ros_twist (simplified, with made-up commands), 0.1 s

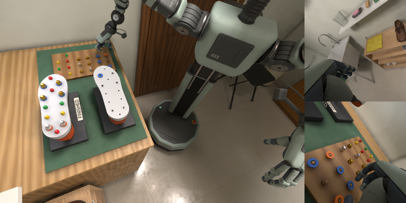R 143 -613 85, 0 1 -100, 80 -60 0, 20, tips 13 17 91, 14 62 92, 5 36 62, -8 34 55. L 545 135 380, 0 0 -100, -100 0 0, 81, tips 13 10 103, 18 -89 104, 3 -89 105, -11 -90 102. Base. Camera 750 -158 737, -53 -8 -84, -38 91 15

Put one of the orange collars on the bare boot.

right_twist: {linear: {x: -0.032, y: -0.020, z: -0.074}, angular: {x: -0.06, y: 0.00, z: -0.07}}
right_gripper: {position: 0.020}
right_thumb: {thumb_x: 0.000, thumb_y: 0.000, thumb_z: 0.000}
right_index: {index_x: 0.000, index_y: 0.000, index_z: 0.000}
right_middle: {middle_x: 0.000, middle_y: 0.000, middle_z: 0.000}
right_ring: {ring_x: 0.000, ring_y: 0.000, ring_z: 0.000}
left_twist: {linear: {x: 0.000, y: 0.000, z: 0.000}, angular: {x: 0.00, y: 0.00, z: 0.00}}
left_gripper: {position: 0.081}
left_thumb: {thumb_x: 0.000, thumb_y: 0.000, thumb_z: 0.000}
left_index: {index_x: 0.000, index_y: 0.000, index_z: 0.000}
left_middle: {middle_x: 0.000, middle_y: 0.000, middle_z: 0.000}
left_ring: {ring_x: 0.000, ring_y: 0.000, ring_z: 0.000}
cmd_vel: {linear: {x: 0.000, y: 0.000}, angular: {z: 0.00}}
